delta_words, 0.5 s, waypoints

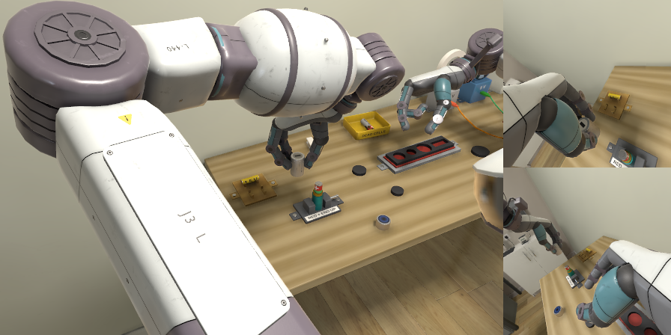R 361 483 735, -31 58 -75, -92 2 40, 17, tips 21 32 153, 23 84 155, 9 55 93. L 71 479 621, -1 100 -1, 96 1 -27, 19, tips 22 -37 153, 34 -76 154, 8 -78 154. Base. Camera 643, -4 62 78, 100 6 0

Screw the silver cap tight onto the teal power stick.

R left 1 tipaway 0 close 1t500500500i500501500m500500500 L right 49 down 36 away 12 cw 4 close 15t502482495i498510497m500509496 B500500500
